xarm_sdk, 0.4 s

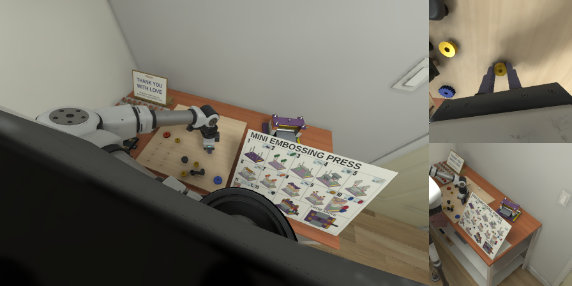R 580 190 30, 0 0 -100, 93 37 0, 26. Base. Head 22 56. Camera 236 27 642, 52 21 -83, 37 -93 0
arm.set_servo_cartesian([579.9, 190.3, 29.9, -179.7, 0.1, 111.8])
arm.set_gripper_position(199)
base.move(0.0, 0.0, 0.0)
head.move(22.0, 56.0)

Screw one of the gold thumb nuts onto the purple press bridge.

arm.set_servo_cartesian([614.5, 155.9, 88.7, -179.8, 0.1, 110.6])
arm.set_gripper_position(95)
base.move(0.2, -0.1, 0.0)
